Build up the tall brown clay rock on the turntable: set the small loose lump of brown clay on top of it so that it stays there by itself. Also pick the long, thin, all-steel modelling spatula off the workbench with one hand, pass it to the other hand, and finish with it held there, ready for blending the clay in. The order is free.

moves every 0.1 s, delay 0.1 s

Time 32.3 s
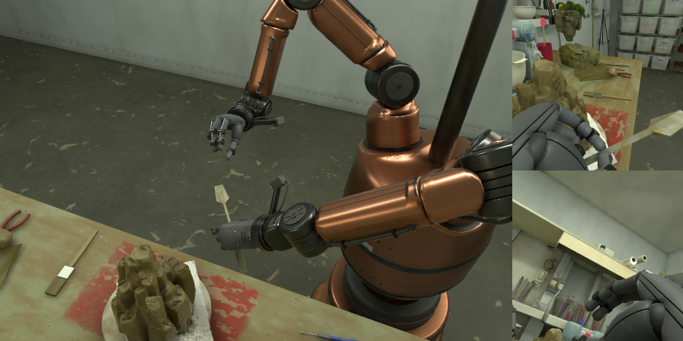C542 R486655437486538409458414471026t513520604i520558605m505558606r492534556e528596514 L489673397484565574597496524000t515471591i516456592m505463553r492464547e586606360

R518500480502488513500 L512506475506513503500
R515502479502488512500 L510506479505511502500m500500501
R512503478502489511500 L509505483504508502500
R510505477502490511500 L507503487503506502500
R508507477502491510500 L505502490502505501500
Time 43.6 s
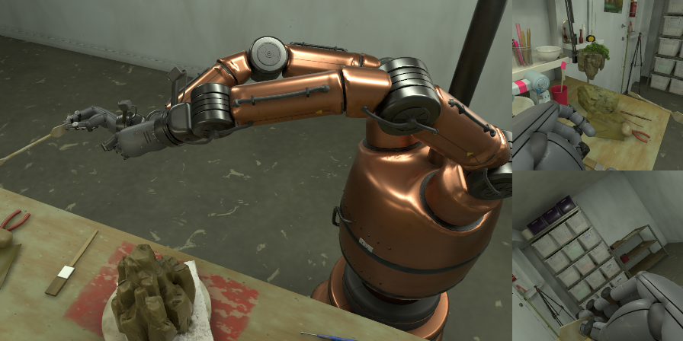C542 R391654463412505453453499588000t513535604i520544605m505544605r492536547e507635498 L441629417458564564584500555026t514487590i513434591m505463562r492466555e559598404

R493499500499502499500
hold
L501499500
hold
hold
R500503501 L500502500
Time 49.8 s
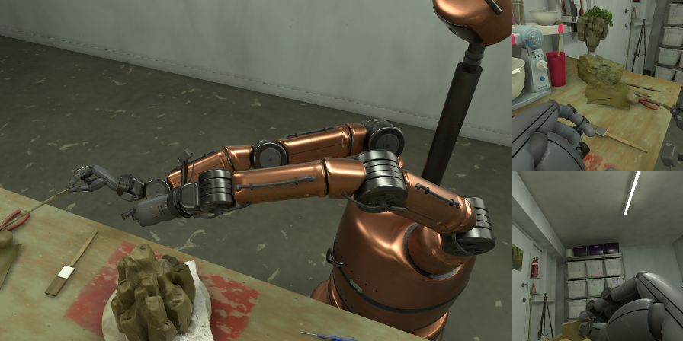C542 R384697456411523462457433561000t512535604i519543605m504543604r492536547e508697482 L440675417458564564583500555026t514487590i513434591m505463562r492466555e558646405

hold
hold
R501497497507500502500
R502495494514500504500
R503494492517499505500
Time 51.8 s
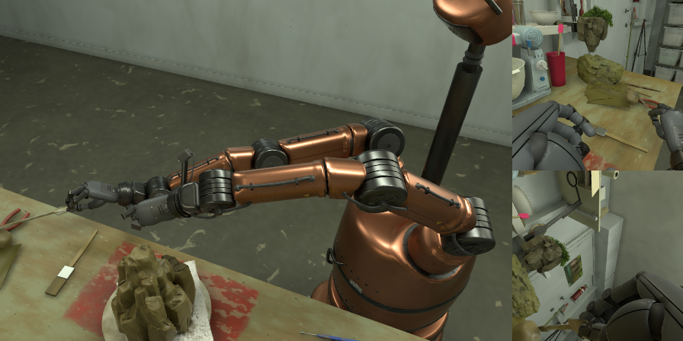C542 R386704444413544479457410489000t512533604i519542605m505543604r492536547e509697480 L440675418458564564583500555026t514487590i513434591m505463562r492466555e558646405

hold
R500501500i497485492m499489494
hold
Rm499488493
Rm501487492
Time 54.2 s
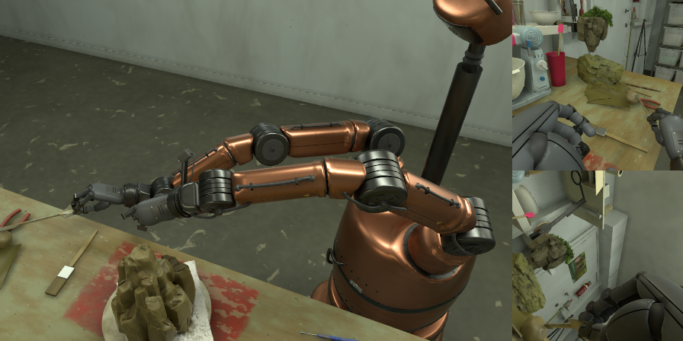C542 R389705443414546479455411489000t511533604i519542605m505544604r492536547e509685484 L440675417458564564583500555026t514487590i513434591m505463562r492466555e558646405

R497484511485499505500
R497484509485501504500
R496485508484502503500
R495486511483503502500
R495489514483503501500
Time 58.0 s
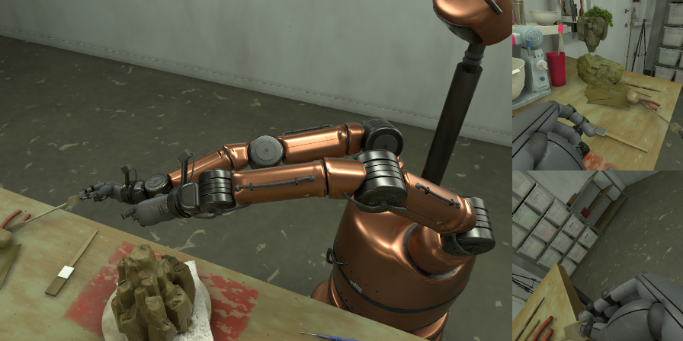C542 R383716467411498455458538582000t512535604i520542605m505544604r492536547e507699488 L440675417458564564583500555026t514487590i513434591m505463562r492466555e558646404

R499493488496497503500
R499493485497495503500
R500494486498494503500m499487493
R500494486498493503500
R500493488500493503500
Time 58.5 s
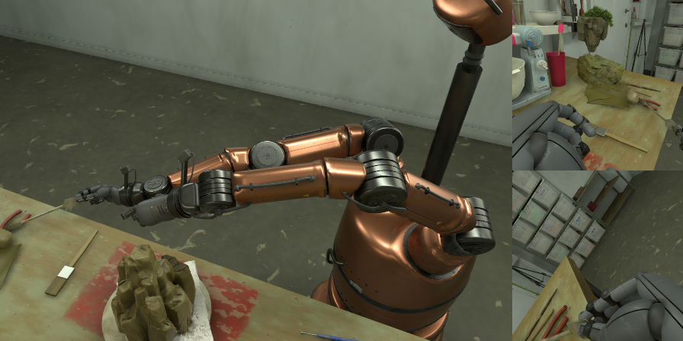C542 R383713460414492449450539577000t513534604i520542605m505544604r492536547e508700484 L440675418458564564583500555026t514487590i513434591m505463562r492466555e558646405

R502493490506494504500
R502491495513496505500
R502491496516497505500
R502491495516498504500
R503491495516498504500
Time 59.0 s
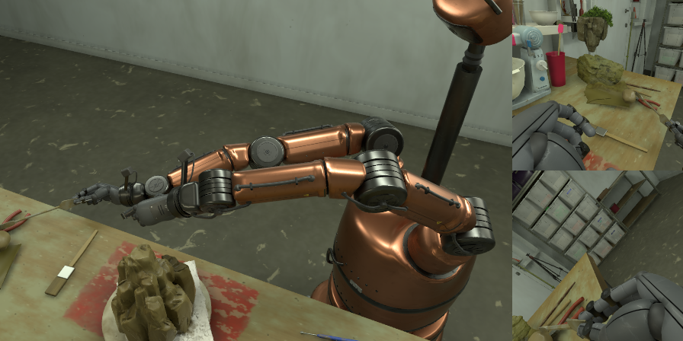C542 R384710456419497441442521579000t513533604i519542605m506544605r492536547e507697487 L440675417458564564583500555026t514487590i513434591m505463562r492466555e558646404

R503491494517498505500t507531483i496486493m498487492
R503492494517498505500
R503492493517498505500
R504492493516498505500
R504493493516498504500
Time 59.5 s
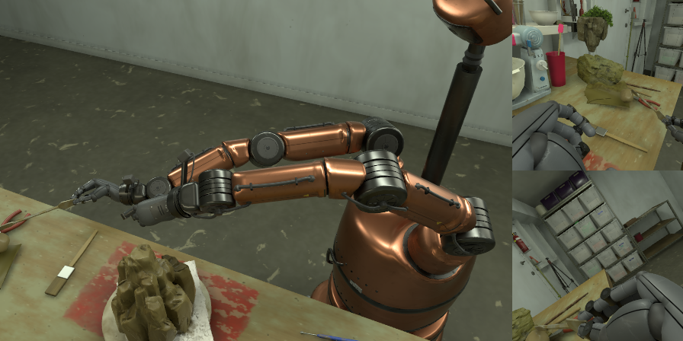C542 R385706453421508439439491579000t512533604i520542605m505544604r492536547e507693488 L440675417458564564583500555026t514487590i513434591m505463562r492466555e558646404

R503493493516498504500
R503494493515498504500
R503496495510498503500
hold
hold
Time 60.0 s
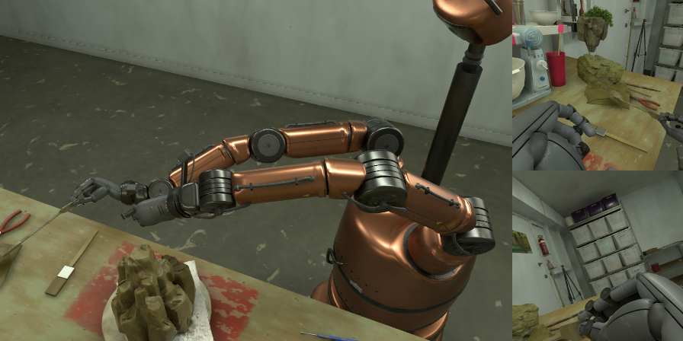C542 R387704450422518440437469572000t513535604i521543605m505544604r492536547e507690488 L440675417458564564583500555026t514487590i513434591m505463562r492466555e558646404

R500499500500501500500
Ri495484491
hold
hold
hold
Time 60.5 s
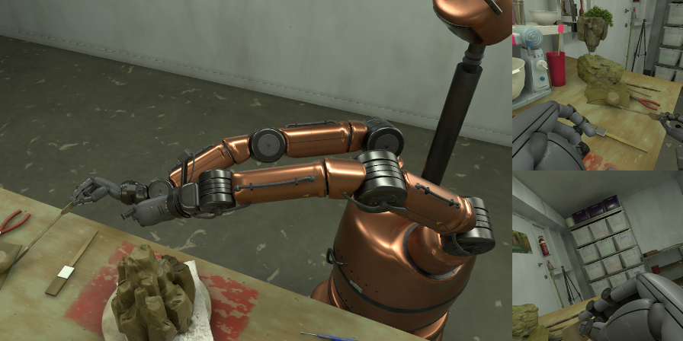C542 R387704450422518440438469572000t513535604i519544605m505544604r492536547e507690488 L440675417458564564583500555026t514487590i513434591m505463562r492466555e558646405

hold
hold
hold
hold
R508499501498504502500t506528484
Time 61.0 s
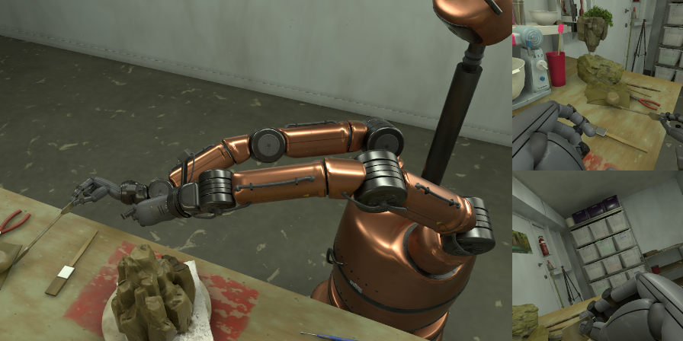C542 R387704450422518440438469572000t513535604i518544605m505544604r492536547e507690488 L440675417458564564583500555026t514487590i513434591m505463562r492466555e558646405

R515499502496508503500
R515500504493511501500e500491507
R510503505489511498500e500498501
R501505508486507495500
R495504509486503493500
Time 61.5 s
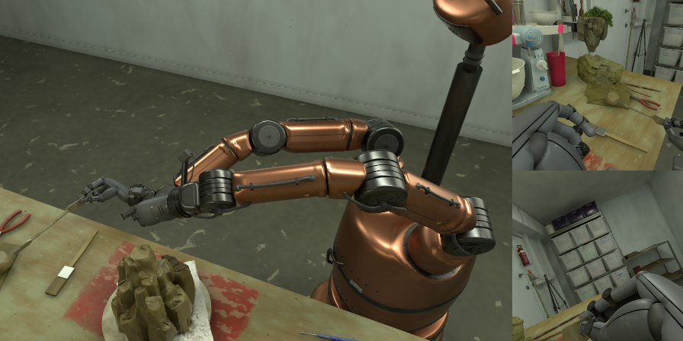C542 R392704452413511451450479584000t513535604i518544605m505544604r492536547e507686490 L440675417458564564583500555026t514487590i513434591m505463562r492466555e558646405

R491504509485502492500
R490505505485501493500
R490506499486500494500
R491507496487500494500
R495509493489500496500
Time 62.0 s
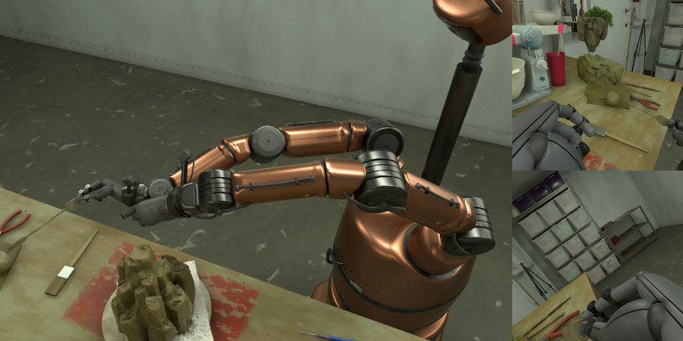C542 R387707454414509451451509587000t513535604i518544605m505544604r492536547e508693484 L440675417458564564583500555026t514487590i513434591m505463562r492466555e558646405

R498509491491499497500
R499506494
R500501497498500500500
hold
hold
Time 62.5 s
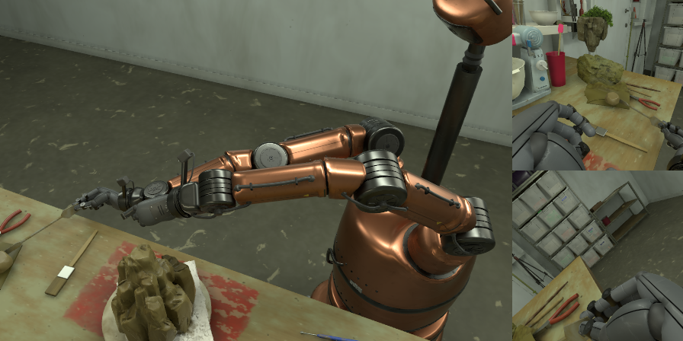C542 R386710451414507449451520585000t513535604i518544605m505544604r492536547e509698479 L440675417458564564583500555026t514487590i513434591m505463562r492466555e558646405

R500499498500499500500t505528484
R501498495501498500500
R501495490503496501500
R501492488504494503500
R502493485505492504500
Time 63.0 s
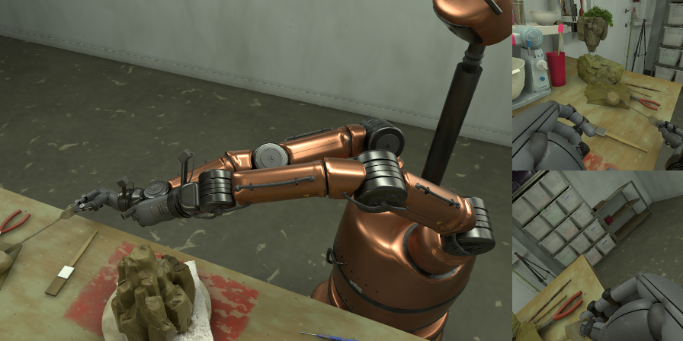C542 R386709448416508446448518583000t512535604i518544605m505543604r492536547e509697478 L440675418458564564583500555026t514487590i513434591m505463562r492466555e558646405

R503493487506492504500
R504493487506492503500t505529484i497485492m499488493
R505494487505493503500
R505494491505495503500
R506495496506497503500i496488494
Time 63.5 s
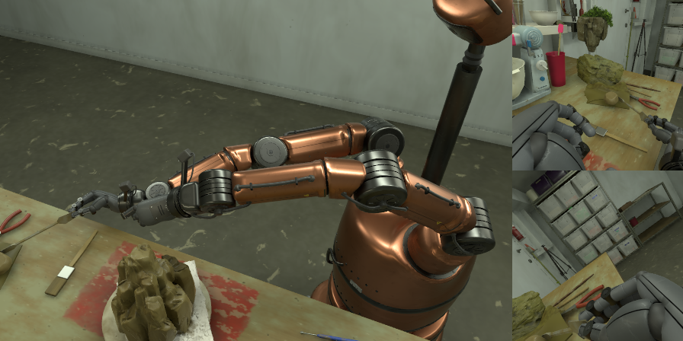C542 R388706441424509436436506577000t512533604i521542604m505544604r492536547e508692482 L440675417458564564583500555026t514487590i513434591m505463562r492466555e558646404

R507494498507498503500
R508495498507498503500
R509495498506498503500t506530483i498486493
R510495499506498504500
R511495499506498504500
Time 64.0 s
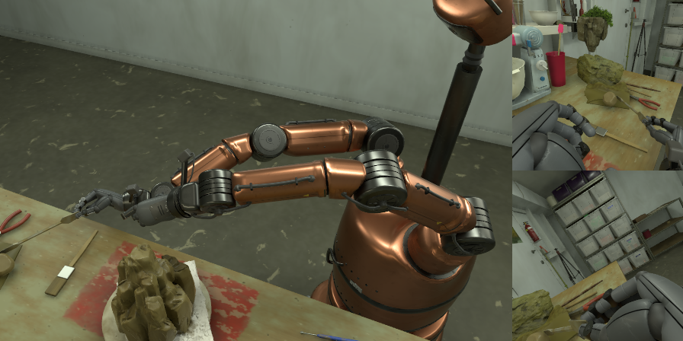C542 R392704440425512435434492575000t512533604i518543605m505544604r492536547e508685489 L440675417458564564583500555026t514487590i513434591m505463562r492466555e558646404

R512495498506498503500
R514495499506498503500
R514496500506498503500
R509498500504499502500
hold
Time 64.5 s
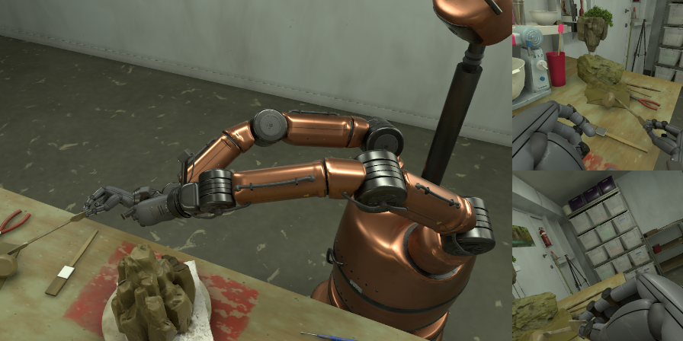C542 R399702439426515435433480571000t512534604i519542605m505543604r492536547e508678494 L440675418458564564583500555026t514487590i513434591m505463562r492466555e558646404

hold
hold
R500499500
hold
hold
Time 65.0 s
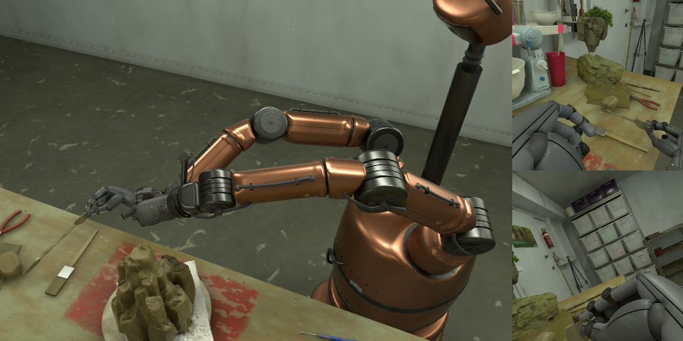C542 R399702439426515435433480571000t512535604i519543605m505544604r492536547e508678494 L440675417458564564583500555026t514487590i513434591m505463562r492466555e558646405

hold
hold
Rt505529484
hold
hold
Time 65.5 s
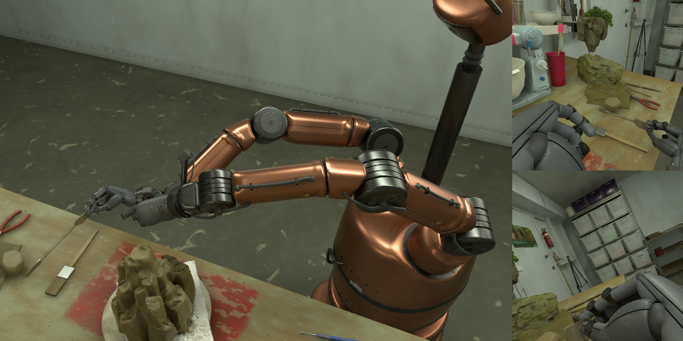C542 R399702439426515435433480571000t512535604i519543605m505544604r492536547e508678494 L440675417458564564583500555026t514487590i513434591m505463562r492466555e558646405

hold
hold
hold
hold
R501489497506501504500 L509492498
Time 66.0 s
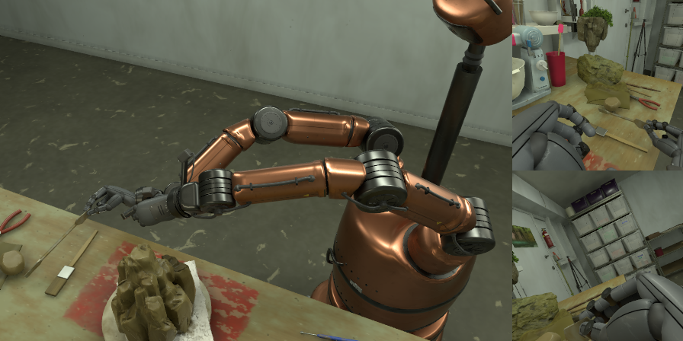C542 R399702439426515435433480571000t512535604i519543605m505544604r492536547e508678494 L440675417458564564583500555026t514487590i513434591m505463562r492466555e558646405

R501479495513501508500 L518483495
R502474493515501510500 L526475492
R502478494515501509500 L528474491
R501480494515501509500 L528474491
R501481493515500510500 L527475491
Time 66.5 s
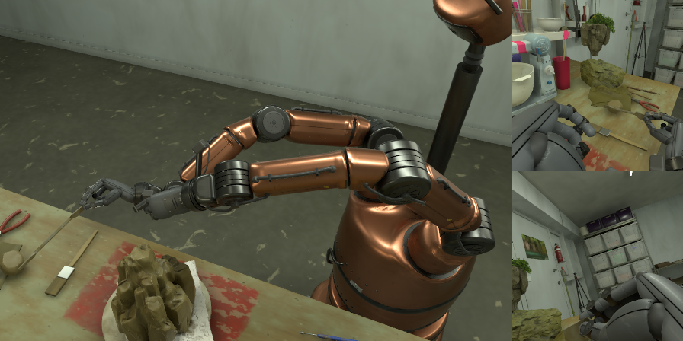C542 R399692437422519440439455565000t512535604i519543605m505544604r492536547e510674490 L451665414458564564583500555026t514487590i513434591m505463562r492466555e570634401

R501483492515500510500 L524477493
R500485492515501509500 L520481494
R499487492514501509500 L515485496
R498488492514501510500 L512489497
R498490492515500510500 L506494499
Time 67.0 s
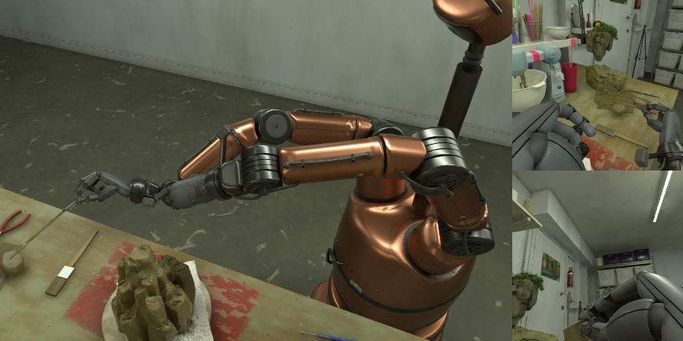C542 R399684433418521446450429549000t512535604i519543605m505544604r492536547e510675485 L462655411458564564583500555026t514487590i513434591m505463562r492466555e580628399

R497492492515501509500 L502498499
R496494492515501509500
R496496491515500510500
R497498491515500510500
R498501491514501509500t504528484m499488493
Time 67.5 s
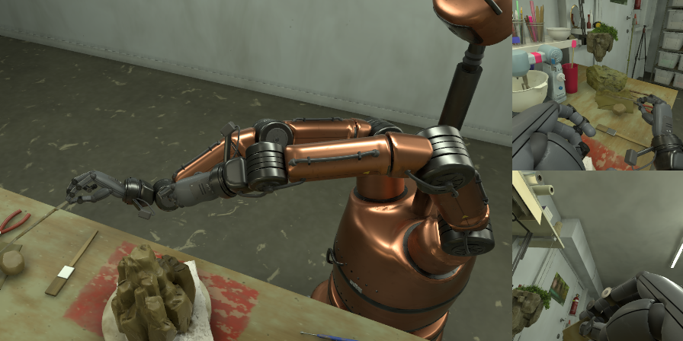C542 R397680428414520453465410525000t512535604i519544605m505544604r492536547e510681479 L463654410458564564583500555026t514487590i513434591m505463562r492466555e580628399

R499505492514501509500
R500509492515501510500
R501513491515501510500
R501516491514501509500t504527485m496486492
R500515495509500504500
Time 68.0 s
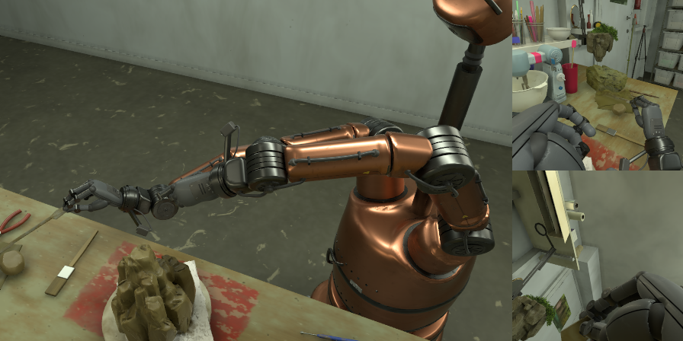C542 R396685424410517460482402499000t512535603i519543605m508544605r492536547e511696473 L463654410458564564583500555026t514487590i513434591m505463562r492466555e580628399

R498514498504500498500
R495510499503500491500
R493509497505500487500
R495509498505500488500
R497514498504500490500
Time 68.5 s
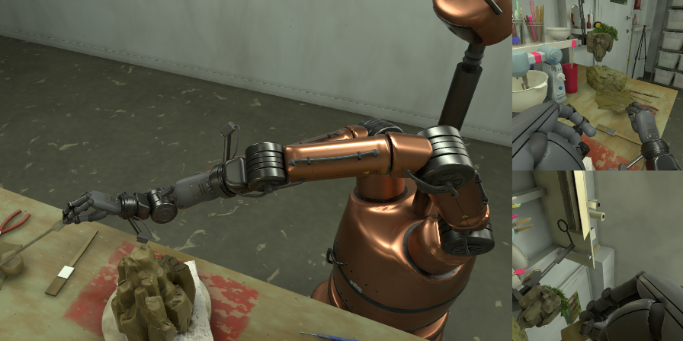C542 R394692422413531462471405489000t512535603i519543605m507545605r492536547e511696473 L463654410458564564583500555026t514487590i513434591m505463562r492466555e580628399

R498514499503500492500
R498513499502500492500
R499511500502500493500
R501509500502500494500
R501504501502500496500
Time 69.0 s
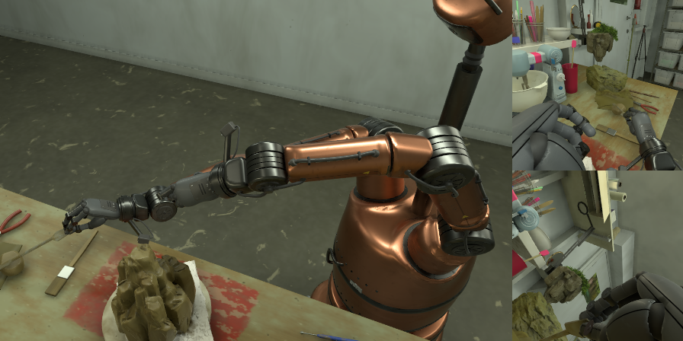C542 R393700421418545464458411484000t512535604i519543605m506544605r492536547e511693474 L463654410458564564583500555026t514487590i513434591m505463562r492466555e580628399

Rt505529484i497487493m497485491
R500500500
hold
Rt506529484i496489495
R501498500499500501500
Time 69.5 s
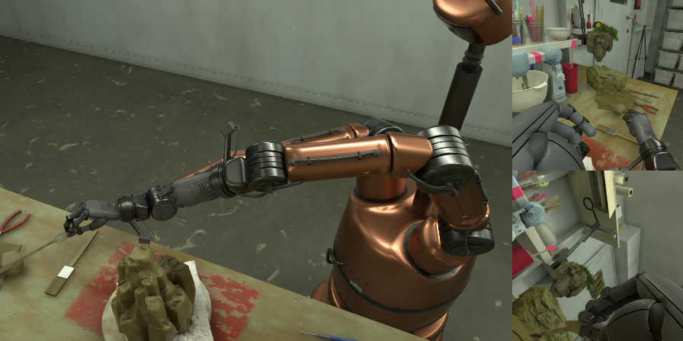C542 R393700422419547464456412483000t511534604i520542604m506544605r492536547e511693474 L463654410458564564583500555026t514487590i513434591m505463562r492466555e580628399

R501491501498500505500
R501483502496501509500i499484492
R500476504496502510500i500482491m498487492
R500474505498502509500i499483491
R500483505500503506500i497488494
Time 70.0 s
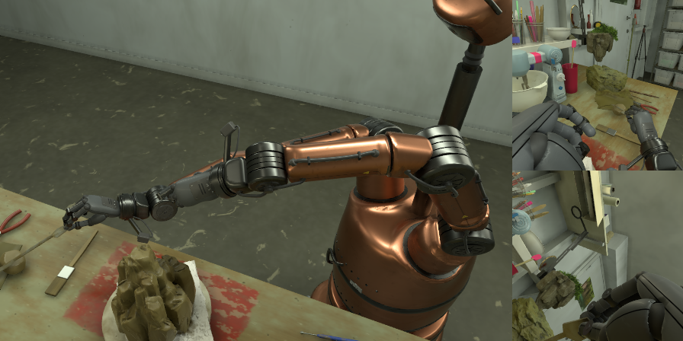C542 R393692423414535464467406488000t513534604i520542605m506543604r492536547e511693474 L463654410458564564583500555026t514487590i513434591m505463562r492466555e580628399

R499496504501503502500
R498512502501502497500
R498522501502501493500i496489494
R500524500504500490500
R502520500504500488500
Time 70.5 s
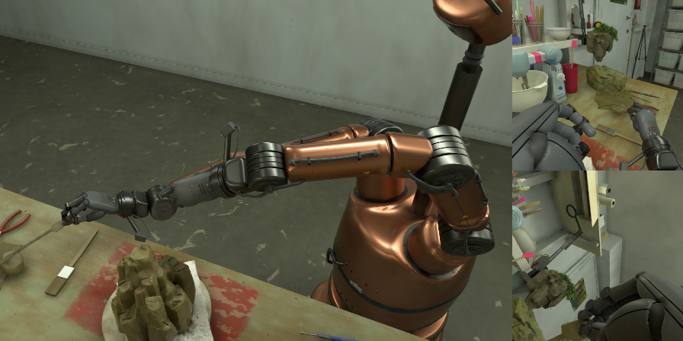C542 R392696424414539468463408487000t513534604i521543605m506544605r492536547e510692474 L463654410458564564583500555026t514487590i513434591m505463562r492466555e580628399

R506511500503500492500
R511502501
R513497502
R513496503
R512497502
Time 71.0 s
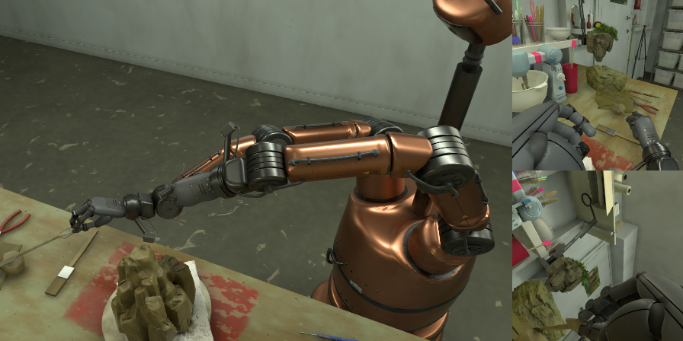C542 R397700425418548469455412484000t513534604i521542604m506544605r492536547e511678479 L463654410458564564583500555026t514487590i513434591m505463562r492466555e580628399

R512497502
R512497503e502484511
R512497503e503485511
R512497503
R512497502
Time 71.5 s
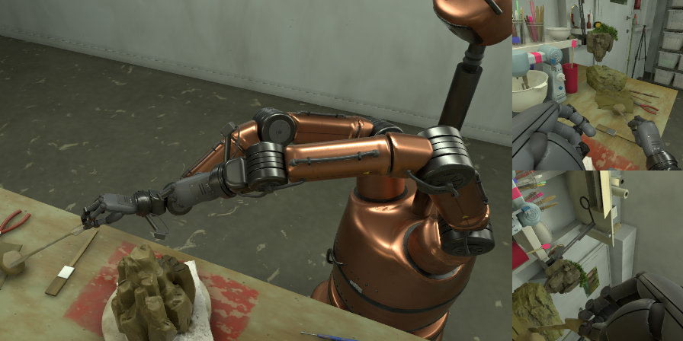C542 R403699427418548469455412484000t512534604i521542604m506544604r492536547e512669484 L463654410458564564583500555026t514487590i513434591m505463562r492466555e580628399

R512497502
R512498503
R512498503
R512498503
R513498502
